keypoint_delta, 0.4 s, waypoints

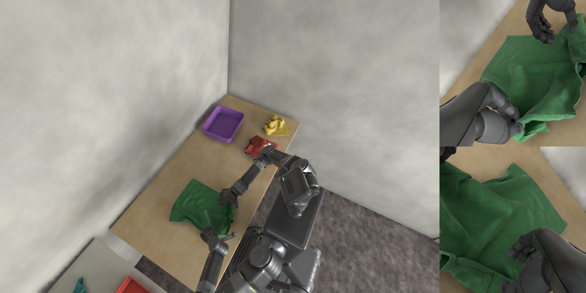R 48 1327 558, 21 98 -3, -97 21 14, 36, tips 15 21 124, 21 72 125, 4 72 125, -13 73 122, -28 75 109. L -43 1310 357, 0 100 0, 50 0 -86, 0, tips 16 -38 126, 22 -52 126, 6 -51 127, -13 -47 122, -27 -49 109. Base. Camera 1383, 0 80 60, 100 0 0

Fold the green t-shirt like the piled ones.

R505502494493502501501499500t500500500m500500500r500500500l500500500 L500500500t503463481i497521490m499512493r500499500l500500500 B500500500
